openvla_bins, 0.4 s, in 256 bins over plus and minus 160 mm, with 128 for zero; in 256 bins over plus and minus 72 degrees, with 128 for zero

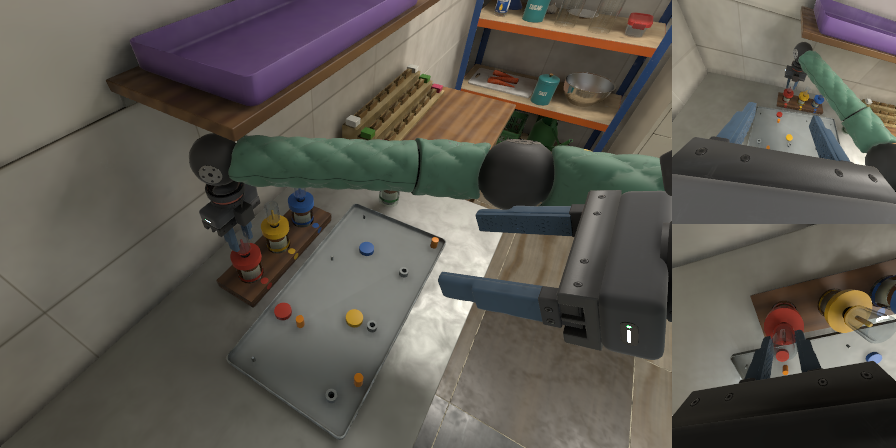R -204 33 759, 0 69 73, 54 -62 58, 31. L 119 23 303, -72 -4 69, 57 -61 55, 75. Base. Camera 725, -1 -69 -73

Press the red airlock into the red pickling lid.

128 130 129 128 128 128 49 128 128 129 128 128 128 175 128 128 128
